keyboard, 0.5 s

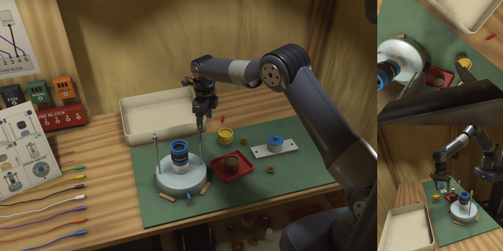R 21 786 963, 0 100 0, 40 0 92, 75. Base. Camera 1761, -3 64 77, 100 5 0

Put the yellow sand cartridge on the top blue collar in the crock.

> d70 f58 w49
